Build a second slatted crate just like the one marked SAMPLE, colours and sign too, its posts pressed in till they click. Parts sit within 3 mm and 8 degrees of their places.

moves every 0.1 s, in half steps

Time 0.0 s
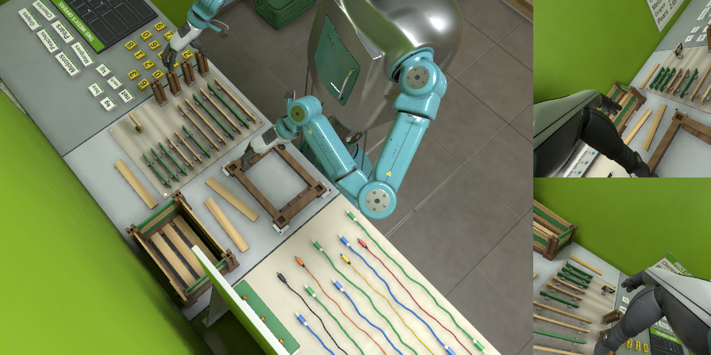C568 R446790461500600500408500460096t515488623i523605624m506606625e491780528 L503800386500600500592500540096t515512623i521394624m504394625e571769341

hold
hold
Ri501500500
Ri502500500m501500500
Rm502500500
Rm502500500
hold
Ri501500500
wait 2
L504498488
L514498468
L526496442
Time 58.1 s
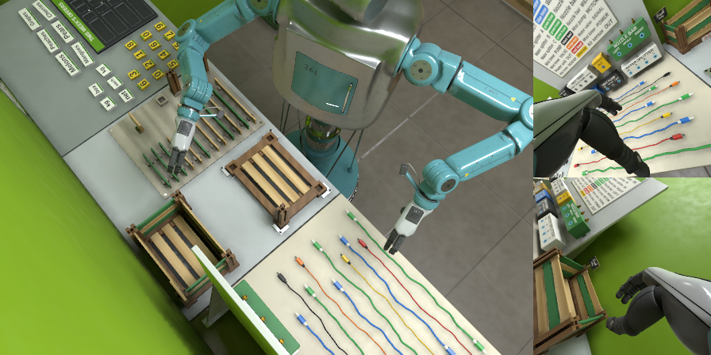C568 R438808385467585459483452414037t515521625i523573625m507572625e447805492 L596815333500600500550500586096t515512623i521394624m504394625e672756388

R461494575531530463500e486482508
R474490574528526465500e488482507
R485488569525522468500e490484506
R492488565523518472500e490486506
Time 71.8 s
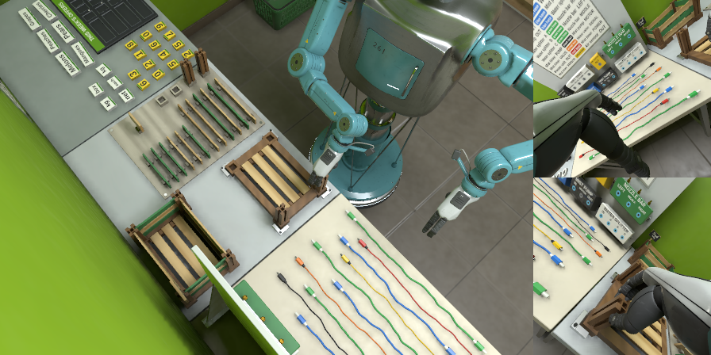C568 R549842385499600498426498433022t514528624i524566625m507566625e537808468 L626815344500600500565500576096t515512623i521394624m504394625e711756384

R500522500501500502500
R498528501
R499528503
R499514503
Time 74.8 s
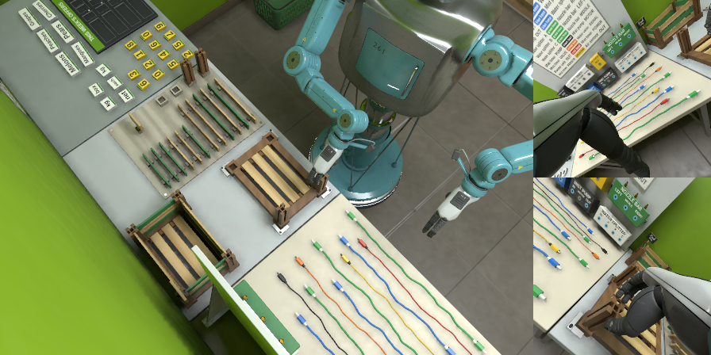C568 R547836387498600499426497433039t515519624i524574625m507574625e532804468 L626816344500600500565500576096t515512623i521394624m504394625e711756384

R436468564502500499500
R423482574
R419492579e435502578
R418492577e438496584
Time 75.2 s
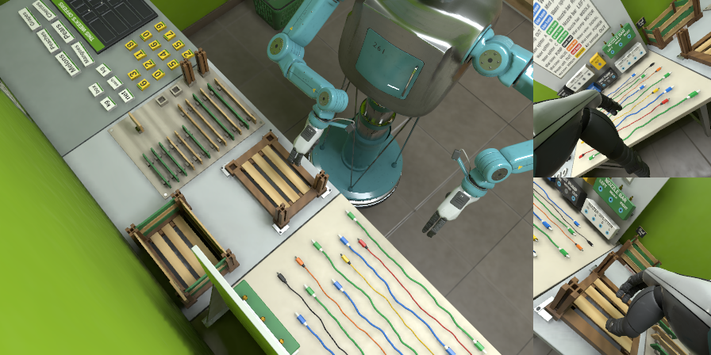C568 R532831402498600499426498433041t515519624i524575625m507575625e519805482 L626815344500600500565500576096t515512623i521394624m504394625e711756384

R419494579502502499500e446494588
R419494579e452490592
R419496579e456484594
R418496577
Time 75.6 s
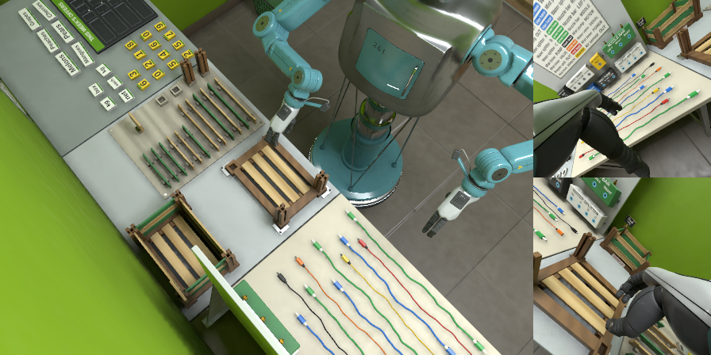C568 R514830418498600499425498433041t515519624i524575625m507575625e508803501 L626815344500600500565500576096t515512623i521394624m504394625e711756384

R418498577
R418498577
R419498579502502499500
R419498579
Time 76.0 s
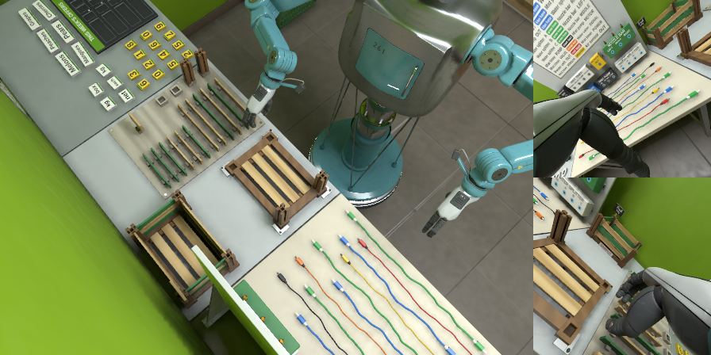C568 R497830435499600500425499434041t515519624i524575625m507575625e502797522 L626815344500600500565500576096t515512623i521394624m504394625e711756384

R419498579e488444596
R417498580
R417500580
R418500577
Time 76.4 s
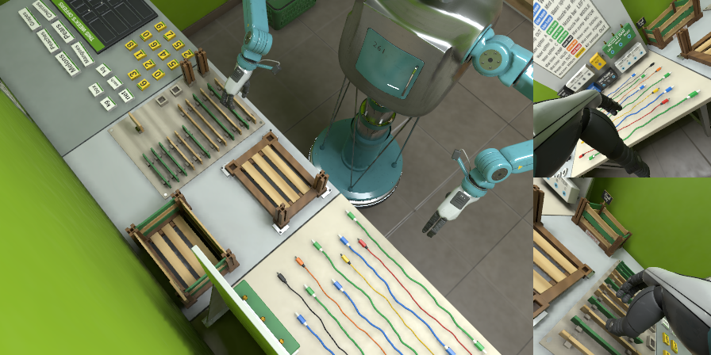C568 R479829452499600500425499434041t515519624i524575625m507575625e501785542 L626815344500600500565500576096t515512623i521394624m504394625e711756384

R418500577500502500500
R417500580
R417502580
R418502577
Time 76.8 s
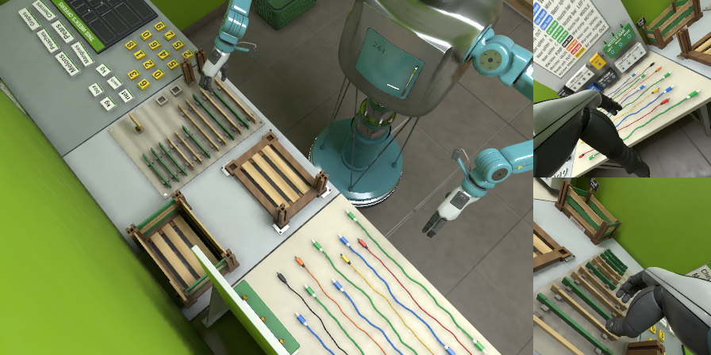C568 R461830468499600500425499434041t515519624i524575625m507575625e502772554 L626815344500600500565500576096t515512623i521394624m504394625e711756384

R419504579
R419506579500502500500
R419508579
R423510574
